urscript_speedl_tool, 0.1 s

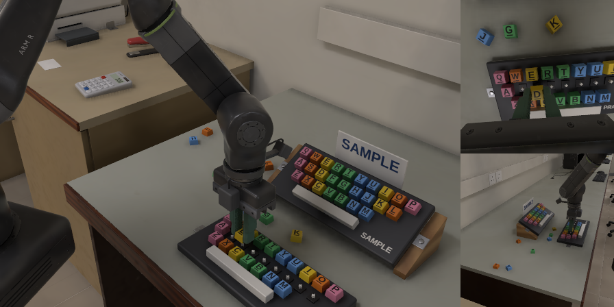R 24 598 691, 0 100 0, 67 0 -74, 20. Base. Camera 654, 0 53 85, 100 0 0

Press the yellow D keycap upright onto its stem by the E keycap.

speedl(in_tool([-0.002, -0.001, 0.038, 0.00, 0.00, 0.00]), a=5)
rq_move(254)
set_base([0.000, 0.000, 0.00])
